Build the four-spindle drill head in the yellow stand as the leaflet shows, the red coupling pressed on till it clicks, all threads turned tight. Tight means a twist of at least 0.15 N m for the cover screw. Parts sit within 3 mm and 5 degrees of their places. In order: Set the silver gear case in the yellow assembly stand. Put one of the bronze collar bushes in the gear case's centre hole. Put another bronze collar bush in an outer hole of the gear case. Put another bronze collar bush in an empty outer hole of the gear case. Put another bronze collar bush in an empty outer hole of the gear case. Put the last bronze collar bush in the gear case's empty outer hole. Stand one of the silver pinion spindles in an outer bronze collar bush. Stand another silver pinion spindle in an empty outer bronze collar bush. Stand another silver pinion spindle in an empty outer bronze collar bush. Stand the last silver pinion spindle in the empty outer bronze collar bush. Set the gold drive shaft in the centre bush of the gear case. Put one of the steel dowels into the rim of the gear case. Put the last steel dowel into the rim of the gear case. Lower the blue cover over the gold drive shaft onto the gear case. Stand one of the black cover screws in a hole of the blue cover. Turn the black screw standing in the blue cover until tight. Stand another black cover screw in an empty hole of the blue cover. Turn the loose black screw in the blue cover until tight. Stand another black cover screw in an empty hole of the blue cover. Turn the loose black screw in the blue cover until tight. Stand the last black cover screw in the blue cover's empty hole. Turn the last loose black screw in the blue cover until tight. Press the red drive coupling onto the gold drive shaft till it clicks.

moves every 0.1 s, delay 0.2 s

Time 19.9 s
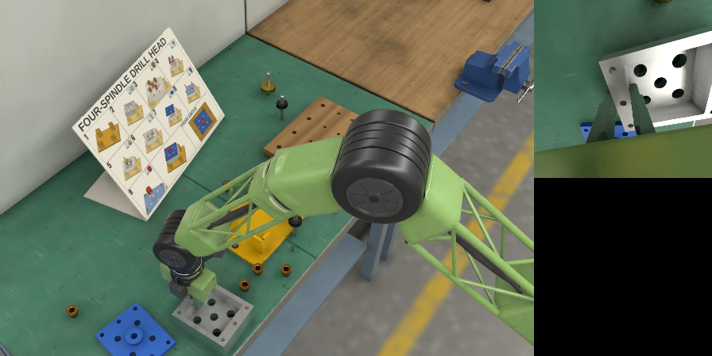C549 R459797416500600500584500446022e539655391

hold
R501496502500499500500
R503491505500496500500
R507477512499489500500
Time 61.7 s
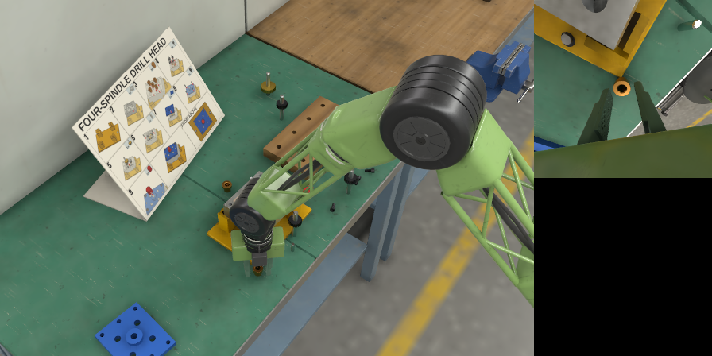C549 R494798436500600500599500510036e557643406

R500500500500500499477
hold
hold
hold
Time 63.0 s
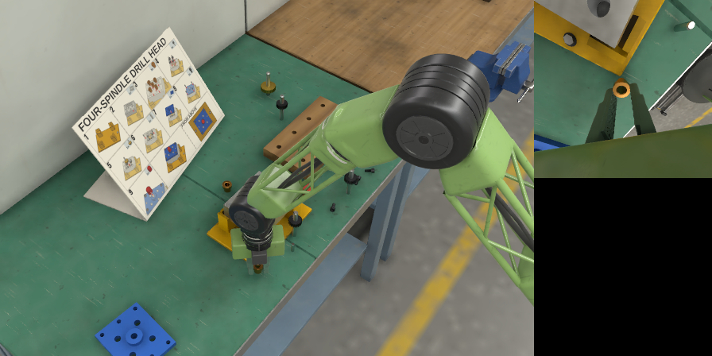C549 R494793436500600500599500510023e559640404

R500448515
R501456531500500500500
R501466545
R500481556500499500500
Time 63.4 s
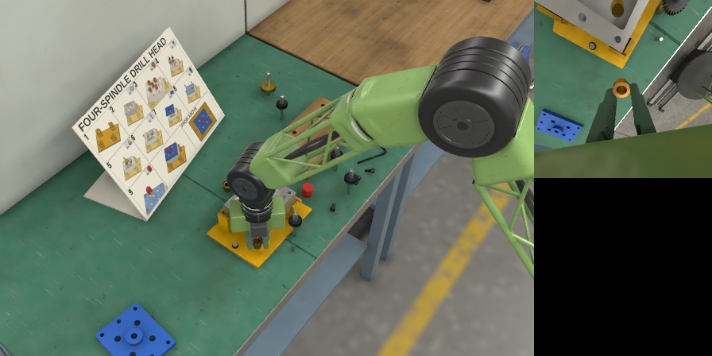C549 R494771443500600500599500510023e570631403

R500494561
R501504560500499500500
R501510554
R500520540501499500500
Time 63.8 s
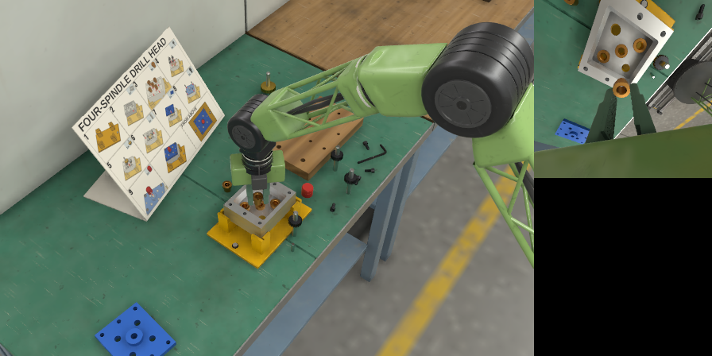C549 R494767469500600499599500512023e571636417

R499527525
R499522511
R500512504
R501505500
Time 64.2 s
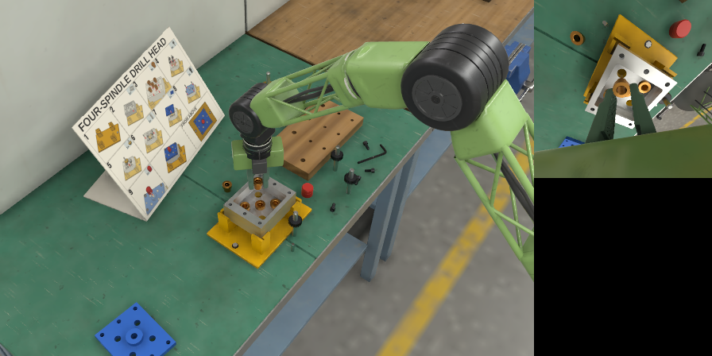C549 R494776481501600499599500513023e568644426

hold
hold
hold
hold
hold
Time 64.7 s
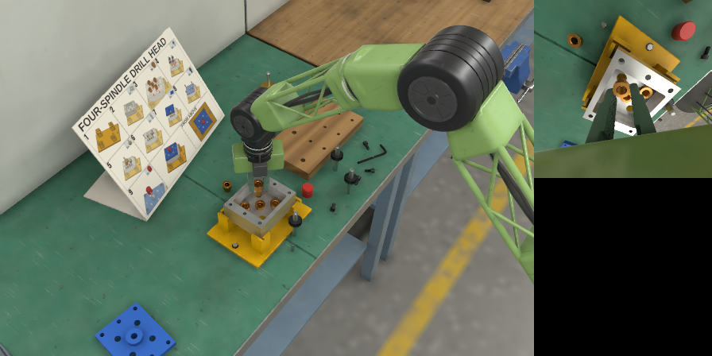C549 R494777481500600500599500512023e567644426

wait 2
R500501500
R500502500
R500504500
R500505500
R500505500
R500505500
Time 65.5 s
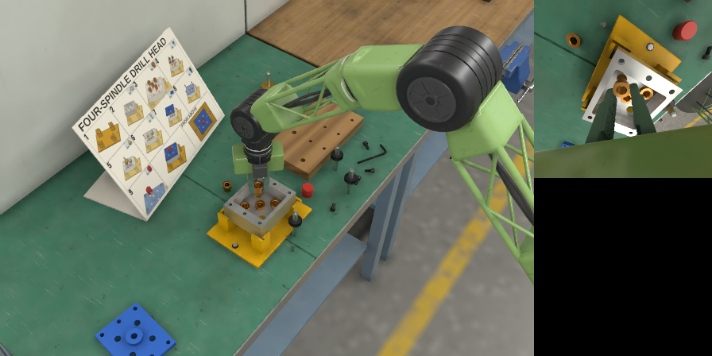C549 R494779481500600500599500512023e567645426

R500505500
R500505500
R500504500
R500505500
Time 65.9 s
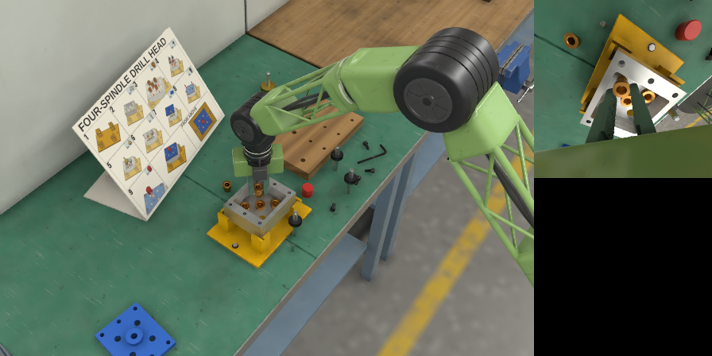C549 R494781481500600500599500512023e566646427

R500505500
R500505500
R500505500500500501500
R500505500
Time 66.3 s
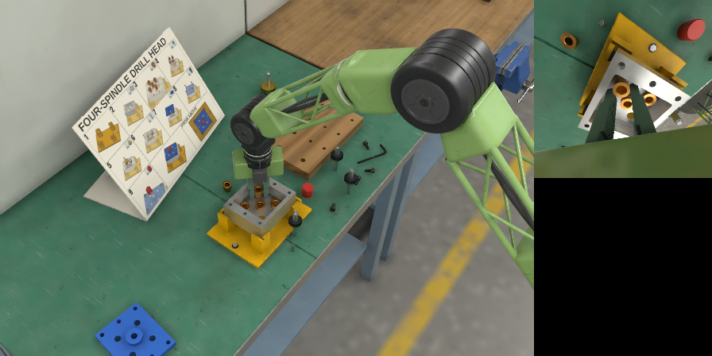C549 R494783481500600500599500512023e565647428

R500504500
R500504500
R500502500
R500501500
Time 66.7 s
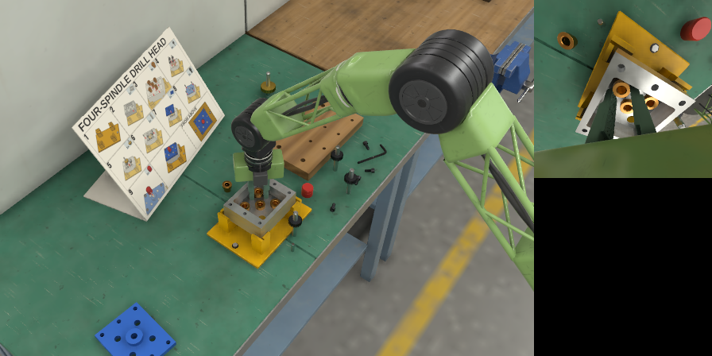C549 R494785481500600500599500512023e565648428

hold
R500500500500500500510
R500500500500500500504
hold
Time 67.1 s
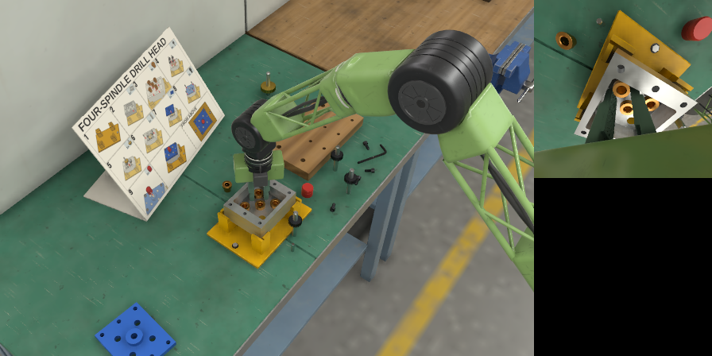C549 R494786481500600500599500512023e565648428

hold
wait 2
R500496500
R500490500
R499479501
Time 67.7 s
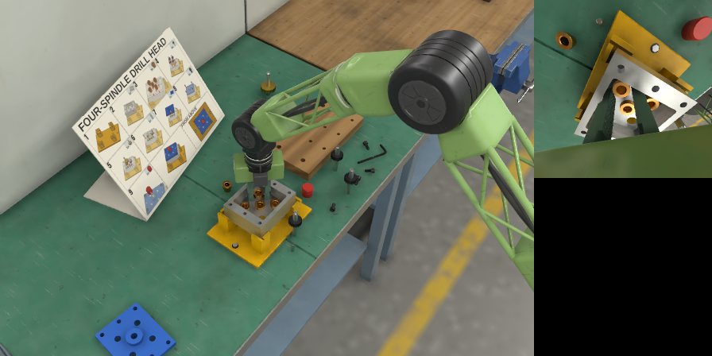C549 R494786481500600500599500512027e565648428

R499471502500502500500
R496471505500507500500
R490475511500512500509
R484486519500519499500
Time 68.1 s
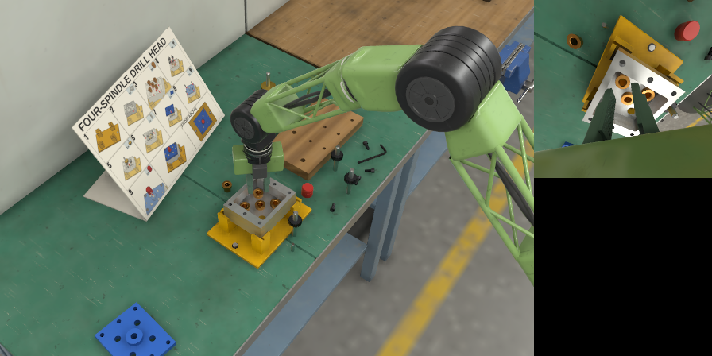C549 R494776482499600500600501510027e568643426

R479496525500527500500
R475505529500531500500
R475510530500532500500
R477521526500528500500
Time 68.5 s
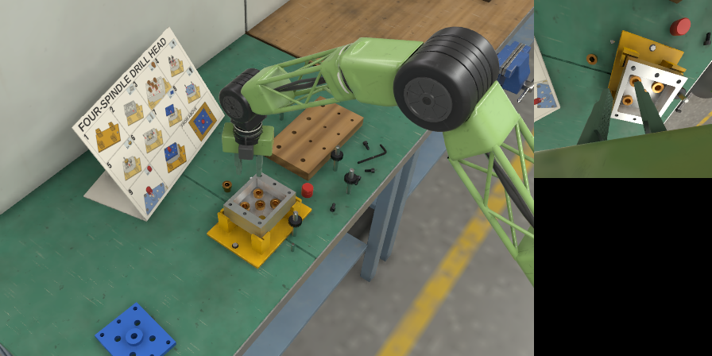C549 R486771491500600500597500476036e564651431

R482529521500523500500
R488532514501515501500
R494529507501508501500
R497519502
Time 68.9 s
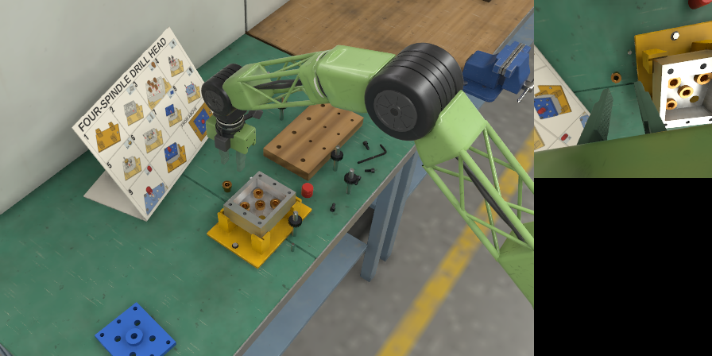C549 R477780502500600499580499440036e556664439

R499510501
R500503500500500500500
hold
hold
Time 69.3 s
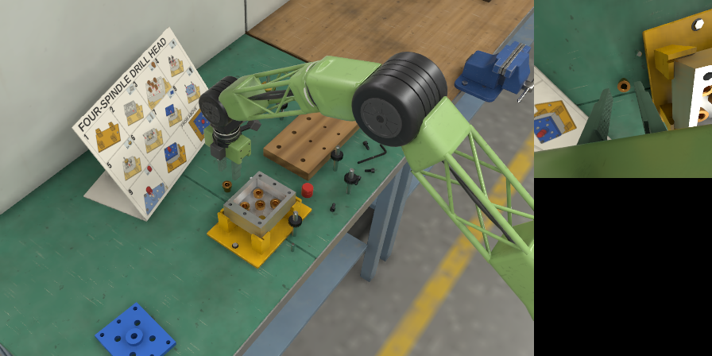C549 R475788503500600500578500437036e554667440

hold
hold
hold
R499502499
R498505499
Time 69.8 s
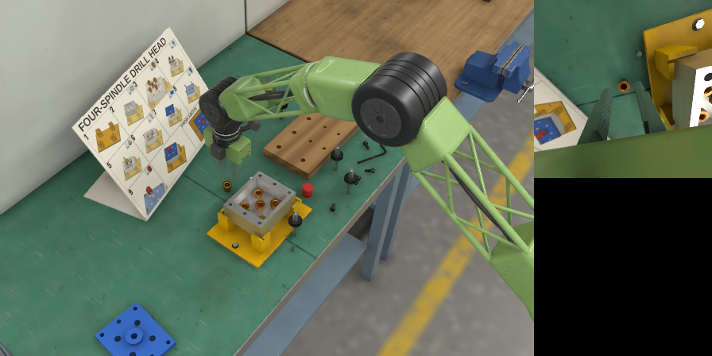C549 R475788503500600500578500437036e554667440

R498511499
R499516500
R500519500
R500518500
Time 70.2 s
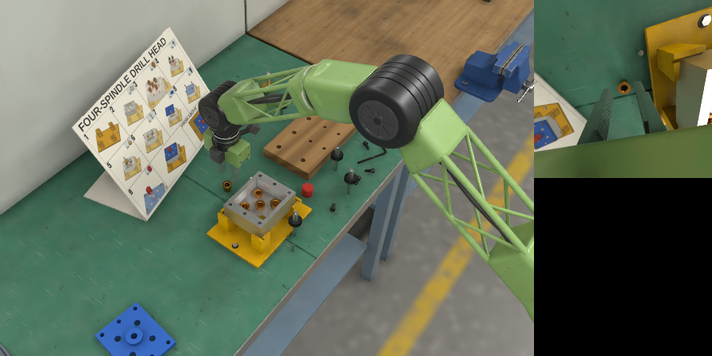C549 R475792503500600500578500437036e553670441

R500513500
R500507500
R500502500
hold
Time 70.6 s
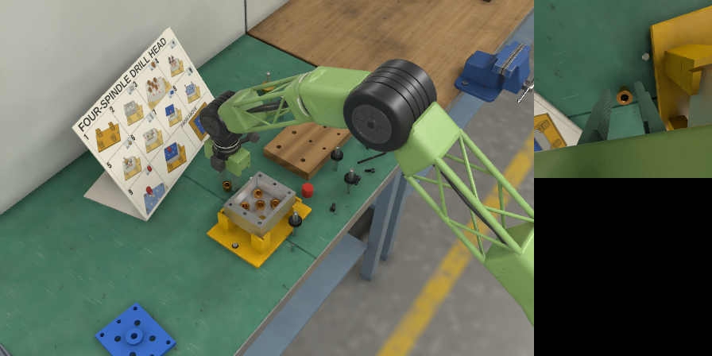C549 R475798502500600500578500437036e551673442

R500500500500500500477
hold
hold
hold
